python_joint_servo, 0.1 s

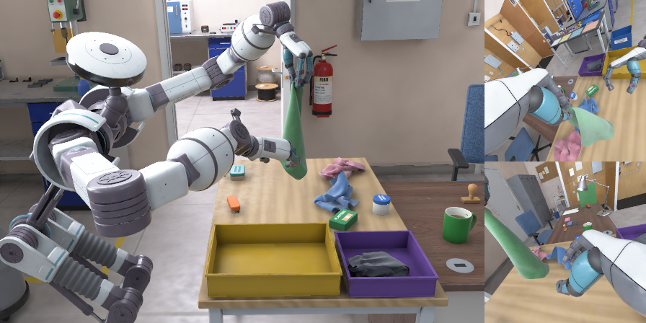R joints 137 63 -96 130 58 -41 108, 692 -70 198, 9 74 -66, 99 -13 0, 50, tips 21 23 153, 30 93 154, 6 94 155. L joints 136 42 -62 92 94 -84 5, 777 122 405, 6 -1 -100, -67 74 -5, 0, tips 22 -44 154, 32 -63 155, 6 -61 155. Torso joints 281. Base. Camera 621 -1490 757, -3 93 -37, 100 2 -3
right.servo_j([2.389, 1.105, -1.681, 2.261, 1.016, -0.719, 1.885])
right.gripper.move(0.050)
right.move_thumb(0.021, 0.023, 0.153)
right.move_index(0.030, 0.093, 0.154)
right.move_middle(0.006, 0.094, 0.155)
left.servo_j([2.379, 0.727, -1.088, 1.610, 1.641, -1.472, 0.093])
left.gripper.move(0.000)
left.move_thumb(0.022, -0.044, 0.154)
left.move_index(0.032, -0.063, 0.155)
left.move_middle(0.006, -0.061, 0.155)
torso.move(0.281)
base.move(0.000, 0.000, 0.000)

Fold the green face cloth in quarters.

right.servo_j([2.400, 1.117, -1.698, 2.231, 1.109, -0.658, 1.768])
left.servo_j([2.356, 0.714, -1.055, 1.567, 1.726, -1.499, -0.067])
left.gripper.move(0.001)
left.move_thumb(0.025, -0.076, 0.141)
left.move_index(0.028, -0.041, 0.145)
left.move_middle(0.007, -0.052, 0.149)
